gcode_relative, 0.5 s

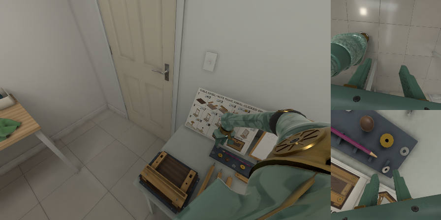R 295 -600 52, -1 1 -100, 43 90 1, 27. L 354 401 369, -1 0 -100, 98 18 -1, 54. Base. Head -35 42. Camera 98 -48 765, 61 -43 -67, -57 -82 0

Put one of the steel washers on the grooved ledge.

T1 G91 G1 X-0.3 Y-0.7 Z-2.4
